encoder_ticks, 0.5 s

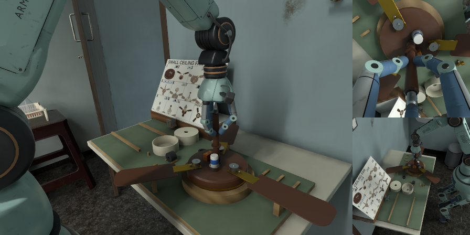R joints 15 17 108 4 47 -127, 423 -118 942, -1 0 -100, -33 94 1, 13, tips 0 -14 146, 12 6 146, -12 9 146. Torso joints 239. Base. Camera -77 -395 1198, 72 60 -35, 62 -78 -8
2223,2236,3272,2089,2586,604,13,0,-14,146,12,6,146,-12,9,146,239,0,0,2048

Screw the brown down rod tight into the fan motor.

2221,2236,3271,2084,2587,1328,0,0,-4,140,-2,0,138,0,-3,138,239,0,0,2048
